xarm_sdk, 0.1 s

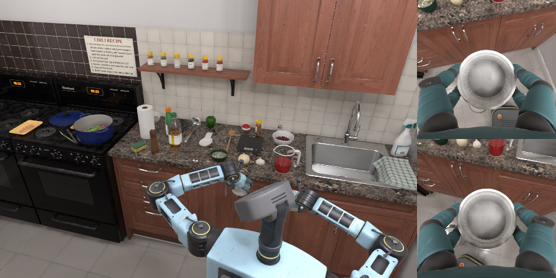R 563 36 203, 66 33 -68, 46 -89 2, 78, tips 18 -47 131, 19 48 131, -19 46 131, -19 -45 131. L 544 288 208, 62 0 -79, -1 -100 0, 75, tips 19 46 131, 19 -45 131, -19 -45 131, -19 45 131. Base. Camera -565 -135 1161, 76 41 -51, 47 -88 0
right.set_servo_cartesian([563.4, 35.7, 202.8, 178.3, -47.3, 28.6])
right.set_gripper_position(596)
right.move_thumb(18.3, -46.6, 130.9)
right.move_index(18.6, 47.9, 131.2)
right.move_middle(-18.6, 45.8, 131.2)
right.move_ring(-18.6, -45.2, 131.4)
left.set_servo_cartesian([543.6, 288.3, 208.5, -179.8, -38.1, -0.7])
left.set_gripper_position(574)
left.move_thumb(18.7, 46.3, 130.6)
left.move_index(18.6, -45.3, 131.0)
left.move_middle(-18.6, -45.1, 131.4)
left.move_ring(-18.6, 45.0, 131.4)
base.move(0.0, 0.0, 0.0)

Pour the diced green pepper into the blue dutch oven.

right.set_servo_cartesian([563.2, 35.4, 203.3, 178.4, -47.3, 28.6])
right.set_gripper_position(482)
right.move_thumb(18.6, -14.6, 126.8)
right.move_index(19.6, 2.9, 122.2)
right.move_middle(-17.6, 1.8, 120.2)
right.move_ring(-17.6, -1.2, 120.4)
left.set_servo_cartesian([543.3, 288.0, 209.1, -179.8, -38.2, -0.6])
left.set_gripper_position(460)
left.move_thumb(18.4, 13.6, 125.7)
left.move_index(18.6, 1.7, 119.0)
left.move_middle(-18.6, 2.9, 118.4)
left.move_ring(-18.6, -2.9, 118.4)
base.move(27.7, -2.3, -0.9)
